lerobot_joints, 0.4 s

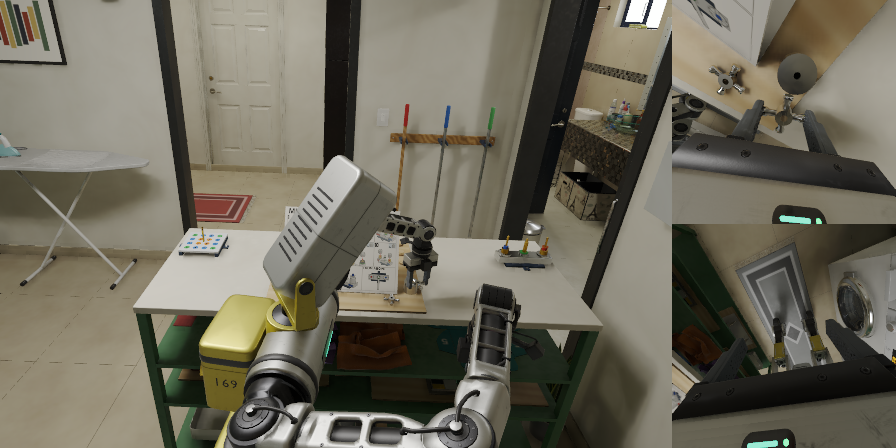R joints 108 13 -87 90 108 -97 79, 404 8 264, 0 0 -100, 0 -100 0, 110. L joints -18 97 -5 66 106 -72 95, 319 656 74, 0 0 -100, 86 52 0, 55. Torso joints 445. Base. Camera 214 -657 927, -13 89 -44, 99 16 3
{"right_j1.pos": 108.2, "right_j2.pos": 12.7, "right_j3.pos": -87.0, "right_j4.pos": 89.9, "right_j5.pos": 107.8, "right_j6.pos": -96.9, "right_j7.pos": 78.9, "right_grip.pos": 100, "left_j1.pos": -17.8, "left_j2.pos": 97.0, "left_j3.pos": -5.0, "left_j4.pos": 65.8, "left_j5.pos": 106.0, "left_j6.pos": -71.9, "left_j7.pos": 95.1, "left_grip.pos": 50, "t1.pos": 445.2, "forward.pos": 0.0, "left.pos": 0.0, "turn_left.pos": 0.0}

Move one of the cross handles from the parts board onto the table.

{"right_j1.pos": 108.2, "right_j2.pos": 12.6, "right_j3.pos": -86.9, "right_j4.pos": 89.9, "right_j5.pos": 107.8, "right_j6.pos": -96.8, "right_j7.pos": 78.9, "right_grip.pos": 100, "left_j1.pos": -17.7, "left_j2.pos": 97.0, "left_j3.pos": -5.1, "left_j4.pos": 65.7, "left_j5.pos": 106.0, "left_j6.pos": -72.0, "left_j7.pos": 95.1, "left_grip.pos": 43, "t1.pos": 445.3, "forward.pos": 115.5, "left.pos": 6.3, "turn_left.pos": 5.8}
